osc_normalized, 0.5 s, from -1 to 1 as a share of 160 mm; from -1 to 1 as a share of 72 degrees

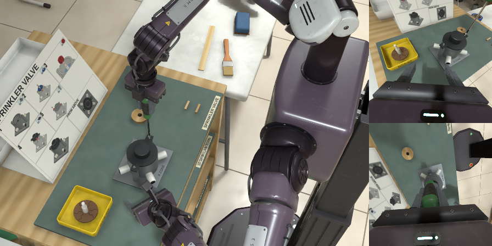R 494 -5 259, 0 4 -100, -98 18 1, 29. L 423 218 130, 63 -43 -65, -57 -82 0, 76. Base. Camera 91 801 1434, 19 -55 -81, -94 -35 1

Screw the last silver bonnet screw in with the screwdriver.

[-0.014, -0.006, 0.000, 0.004, -0.004, 0.777, 0.99, 0.000, 0.000, 0.000, 0.000, 0.000, 0.000, -0.37, 0.000, 0.000, 0.000]
